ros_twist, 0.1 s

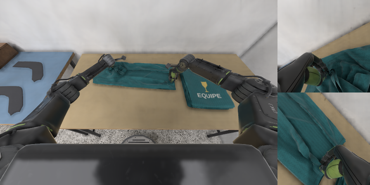R 564 -256 30, -29 -3 -96, 95 10 -30, 0, tips 17 43 122, 20 58 126, 5 57 125, -13 52 122, -28 54 109. L 702 223 52, 20 8 -98, -91 -35 -21, 0, tips 15 -46 121, 22 -58 126, 4 -54 124, -12 -51 122, -27 -54 109. Base. Head 0 57. Camera 95 -1 597, 54 0 -84, 0 -100 0

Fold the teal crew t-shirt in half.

right_twist: {linear: {x: 0.015, y: -0.006, z: -0.006}, angular: {x: 0.00, y: 0.00, z: 0.00}}
right_gripper: {position: 0.000}
right_thumb: {thumb_x: -0.013, thumb_y: -0.051, thumb_z: 0.040}
right_index: {index_x: 0.000, index_y: 0.040, index_z: 0.020}
right_middle: {middle_x: 0.004, middle_y: 0.010, middle_z: 0.010}
right_ring: {ring_x: 0.000, ring_y: 0.012, ring_z: 0.001}
right_little: {little_x: -0.001, little_y: 0.010, little_z: 0.000}
left_twist: {linear: {x: 0.007, y: 0.005, z: -0.009}, angular: {x: 0.00, y: 0.00, z: 0.00}}
left_gripper: {position: 0.000}
left_thumb: {thumb_x: -0.007, thumb_y: 0.047, thumb_z: 0.031}
left_index: {index_x: 0.003, index_y: -0.029, index_z: 0.016}
left_middle: {middle_x: -0.004, middle_y: -0.022, middle_z: 0.009}
left_ring: {ring_x: 0.000, ring_y: 0.000, ring_z: 0.000}
left_little: {little_x: 0.000, little_y: 0.000, little_z: 0.000}
cmd_vel: {linear: {x: 0.000, y: 0.000}, angular: {z: 0.00}}
head: {pan: 0.00, tilt: 0.00}
